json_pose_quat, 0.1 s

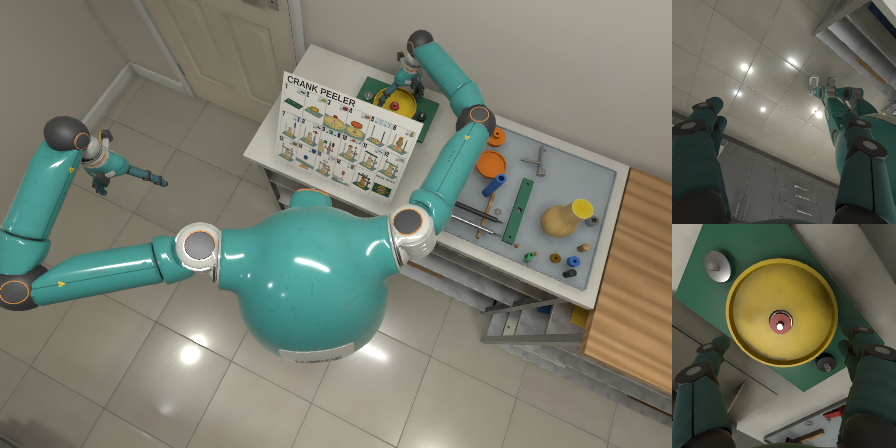R 572 -329 73, -2 8 -100, 27 -96 -8, 124, tips 0 -71 145, 12 70 147, -12 70 147. L 232 431 277, 0 0 -100, 0 -100 0, 126, tips 0 75 145, 12 -74 147, -12 -74 147. Base. Camera -183 -46 1131, 30 -3 -95, -9 -100 0
{"right": {"position": [0.572, -0.329, 0.073], "rotation": [0.041, -0.990, -0.138, 0.003], "gripper": 0.124, "thumb": [0.000, -0.071, 0.145], "index": [0.012, 0.070, 0.147], "middle": [-0.012, 0.070, 0.147]}, "left": {"position": [0.232, 0.431, 0.277], "rotation": [0.000, 1.000, 0.000, -0.001], "gripper": 0.126, "thumb": [0.000, 0.075, 0.145], "index": [0.012, -0.074, 0.147], "middle": [-0.012, -0.074, 0.147]}, "base": [0.000, 0.000, 0.000]}

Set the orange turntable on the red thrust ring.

{"right": {"position": [0.547, -0.358, 0.076], "rotation": [0.036, -0.993, -0.112, 0.003], "gripper": 0.120, "thumb": [0.000, -0.069, 0.145], "index": [0.012, 0.068, 0.147], "middle": [-0.012, 0.069, 0.147]}, "left": {"position": [0.232, 0.430, 0.278]}}
